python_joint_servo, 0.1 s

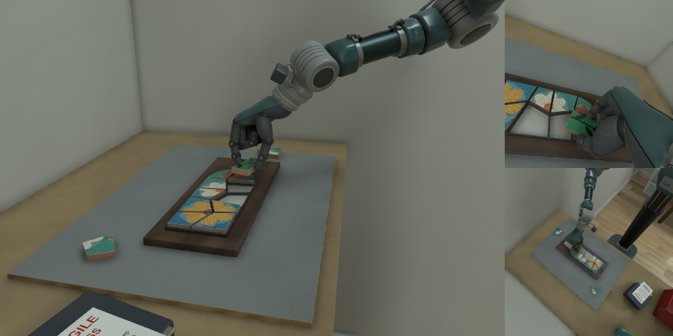R joints 8 55 -38 105 21 -45 67, 487 -245 67, 6 24 -97, 97 -25 0, 16, tips 15 24 124, 15 65 125, 7 45 63, -10 41 57, -22 41 51. Torso joints 800. Base. Camera 276 502 354, 24 -90 -36, -97 -26 0
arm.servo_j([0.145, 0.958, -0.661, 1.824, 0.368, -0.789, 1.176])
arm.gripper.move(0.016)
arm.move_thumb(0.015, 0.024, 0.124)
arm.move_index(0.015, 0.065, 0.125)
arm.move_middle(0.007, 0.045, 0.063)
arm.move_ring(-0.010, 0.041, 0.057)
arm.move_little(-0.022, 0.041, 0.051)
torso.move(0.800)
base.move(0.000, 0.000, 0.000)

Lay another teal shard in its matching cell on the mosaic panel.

arm.servo_j([0.310, 1.069, -0.817, 1.640, 0.765, -0.538, 0.779])
arm.gripper.move(0.001)
arm.move_thumb(0.016, 0.040, 0.120)
arm.move_index(0.017, 0.050, 0.120)
arm.move_ring(-0.011, 0.041, 0.056)
arm.move_little(-0.021, 0.041, 0.051)
